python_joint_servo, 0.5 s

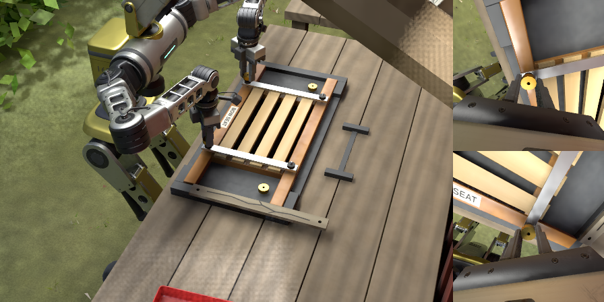R joints 113 55 -99 134 -74 88 -141, 302 -176 931, 0 0 -100, 64 -77 0, 27. L joints 104 52 -90 134 104 -92 145, 303 164 929, 0 0 -100, 89 -45 0, 29. Torso joints 322. Base. Camera 874 -1475 2130, -28 70 -66, 93 36 -1
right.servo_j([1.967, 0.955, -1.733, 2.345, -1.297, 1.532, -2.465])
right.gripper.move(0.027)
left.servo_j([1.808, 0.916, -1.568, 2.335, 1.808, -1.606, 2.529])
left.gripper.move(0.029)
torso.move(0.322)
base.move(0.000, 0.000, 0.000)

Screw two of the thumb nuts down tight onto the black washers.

right.servo_j([2.044, 0.943, -1.821, 2.344, -1.279, 1.485, -1.418])
right.gripper.move(0.000)
left.servo_j([1.747, 0.912, -1.500, 2.328, 1.797, -1.648, 1.457])
left.gripper.move(0.000)
torso.move(0.321)
